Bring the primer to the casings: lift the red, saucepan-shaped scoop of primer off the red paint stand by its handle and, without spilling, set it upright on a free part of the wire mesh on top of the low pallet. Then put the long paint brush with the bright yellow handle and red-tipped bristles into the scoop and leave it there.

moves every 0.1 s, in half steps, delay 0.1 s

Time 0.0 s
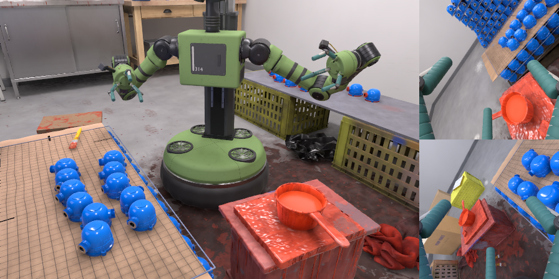C526 R431587514533530410408532477102e400613618 L585564489411522461471539588102e622596564

hold
R494502501 L501502496495500497500
R486504503502500500500 L502504489486498491500
R477506505502502500500 L502508483478498486500
R473506508502502500500 L501510479474498483500
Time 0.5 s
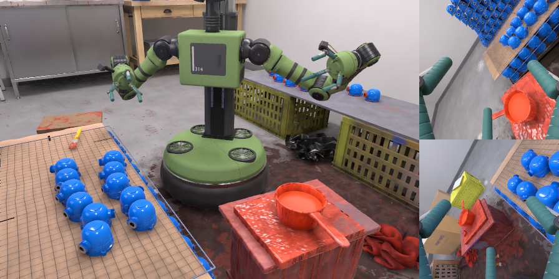C526 R430587515533530410408532478102e400613619 L586565488411523460472543586102e622596564

R469508509502502500500 L501512477469498480500
R465508508504502499500 L500512475466496479500
R459510509504502499500 L502516471464496476500
R456510512504502499500 L503518469461496472500
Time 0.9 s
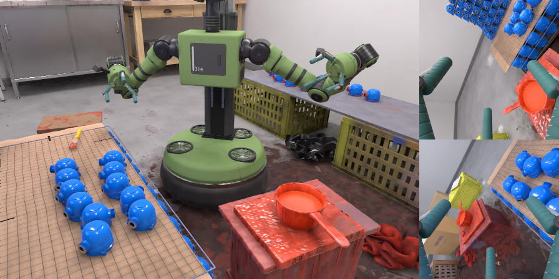C526 R424588516531532411408533479102e400613622 L586567484415525454477562575102e621597563

R450514514506504501500 L504520464457498465500
R446514516506504501500 L505522460452498460500
R439518518506504501500 L504526454448498454500
R433518522506504499495 L505530450445498449487
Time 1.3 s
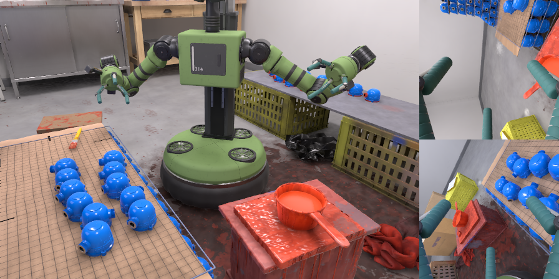C526 R415590519530535411408534482102e400612626 L586570478421528446492583555102e620598562

R428522527508504498500 L504534446442500444500
R423524530508506498490 L505538443440500436475
R418526535508506498500 L506540439440502428500
R413530543508506498495 L508544435441502421486
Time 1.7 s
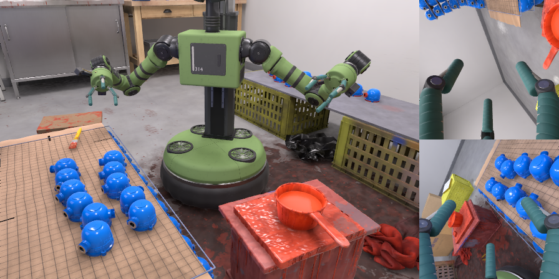C526 R403594523528538412407535486092e401611630 L587577468432533435523594523077e618601560

R411532549510506500500 L507550433443506415500
R410536556510506500495 L509554430444508410485
R410538562510506500500 L510556428449510405500
R409542570510506498495 L510560428453512402485
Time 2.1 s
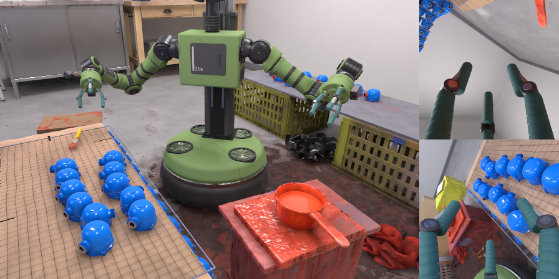C526 R387600532525543413407536491082e403611634 L588585456448539424568573491052e617601558

R411544576510508498500 L510562428460514398500e509474484
R412546582510508498495 L508566428465516399484
R415548587510508498500 L509566430471516400500
R418548591510506498495 L509566432478518403485
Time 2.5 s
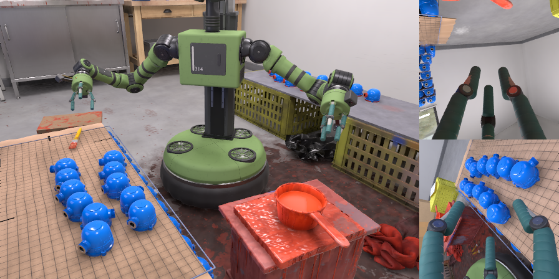C526 R372608546522547415408538497072e405610638 L589596443467546418594518472026e618597555

R423548594510506498500 L509564434484518405500
R427548593510506500495 L510564438489518408484
R433548591510506500500 L509564442494520413500
R438546588508506500500 L508562445498520420500
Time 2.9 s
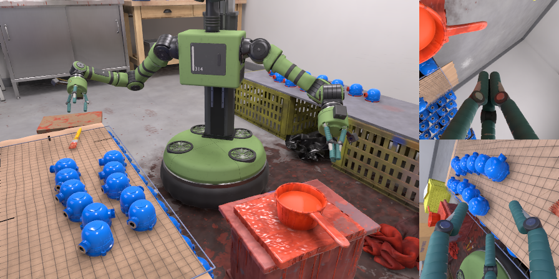C526 R358616562520551416408539502063e405608642 L591607432485551415585462462002e616594547

R443542583508506498500 L507558449502518428500
R448540578508506498500 L506554454503516434500
R453536572 L505548460507516441500
R458534567506504499500 L506546464508516447500
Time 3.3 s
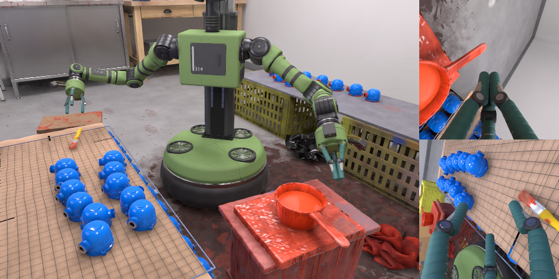C526 R349623577518555418409540507063e404605644 L592617423499555417556431454002e610595539

R462528560506504501500 L505540466508514453500
R467526553 L503538470507512459500
R472524548506502499500 L502532475506512466500
R473522541504502499500 L503528477507510470500
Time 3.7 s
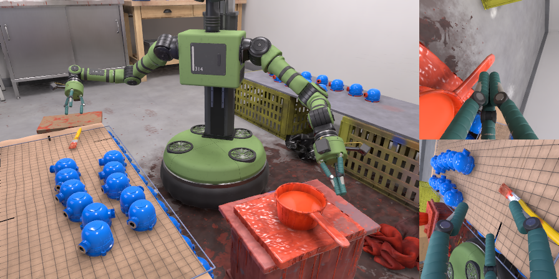C526 R342628587516557419409540510063e402602645 L592624417508558419531421446002e603595533

R476520538504502499500 L501526479508510472500
R477516536 L502524481508508473500
R483512526502502500500 L501518485506508480500
R491506514502502500500
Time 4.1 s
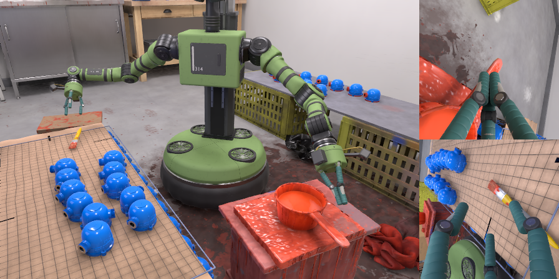C526 R338632594516558420409541511063e399599644 L593629414513560421513420441002e598594528

L502504498
L500502500
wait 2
L500506500
L500514500
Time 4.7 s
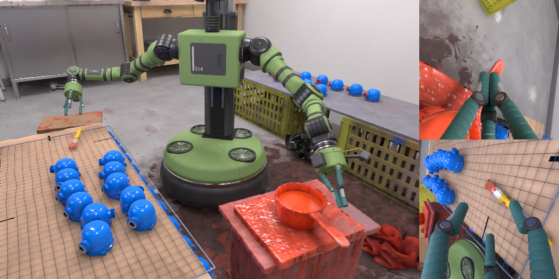C526 R337632595515559420409541512063e398598644 L593630413513560421510420441002e597594527

L502532500
L502550498
L499564496
L492566494
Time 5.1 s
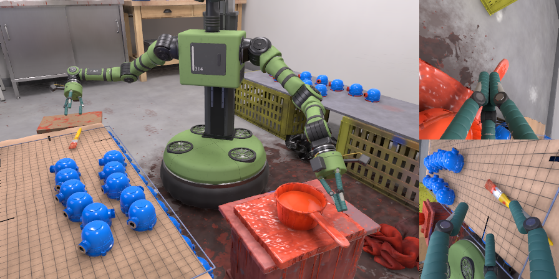C526 R337632595515559420409541512063e398598644 L593634413513560421511420441002e596596527

L478554486
L464534479502500500500
L449516475502502500500
L438504473502502500500
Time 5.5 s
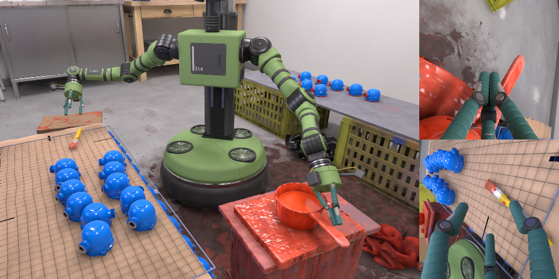C526 R337632595515559421409541512063e398598644 L590644411513560421510420440002e589598524

L427502476504504501500
L419500480506504501500
L411502490511506502500
L405502497513508501500
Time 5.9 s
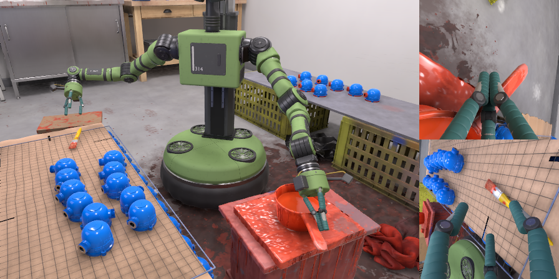C526 R337632595515559420409541512063e398598644 L579644406512562422509421439002e580597519

L399504509517508502500
L398502519519508502500
L397500534521508501500
L402500545521506503500
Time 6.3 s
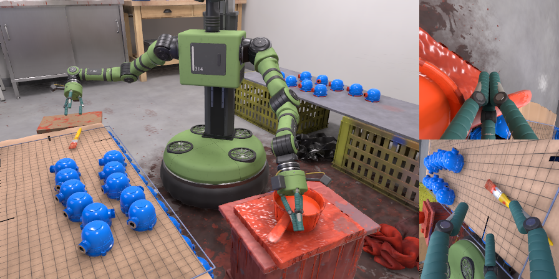C526 R337632595515559421409541512063e398598644 L562645407508569428507427432002e572596516

L407500558523504503500
L414502571521502503500
L424500581519502502500
L435504591515500501500
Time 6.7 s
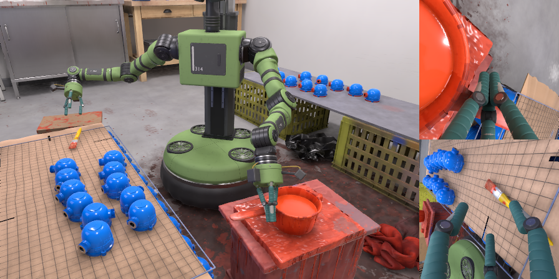C526 R337632595515559421409541512063e398598644 L545644416505578437506437423002e570598517

L451504598510496500500
L463502605504492499500
L478504610500488500500
L491504611498484500500
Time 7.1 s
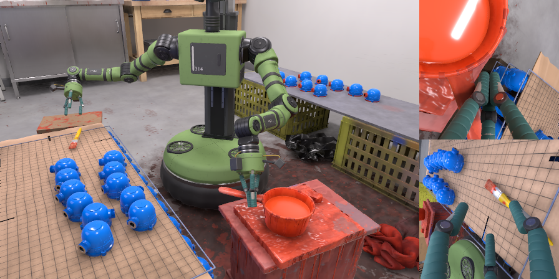C526 R337632595515559420409541512063e398598644 L535644433505581442507442419002e574604522

L507502609496480499500
L521502610493478497500
L535502607489478496500
L548502600485480495500
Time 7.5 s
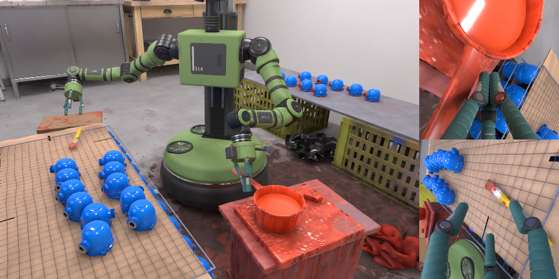C526 R337632595515559420409541512063e398598644 L535644452512580441515440422002e581611531

L556500590482480494500
L561498578480480494500
L555490561480482492500
L545476545478486493500
